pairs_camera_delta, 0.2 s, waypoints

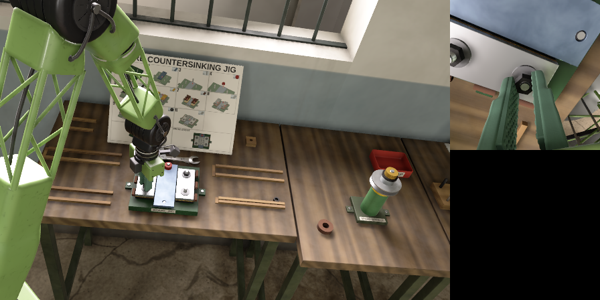R -232 108 1241, -15 72 68, 61 61 -51, 16. Base. Camera 1003, 15 -72 -68

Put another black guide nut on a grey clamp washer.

position x=+0 y=+1 z=+2 rotation rx=-3.2 ry=+15.1 rz=+14.3 grip=-9 | base forward=+0 left=+0 turn_left=+0.0
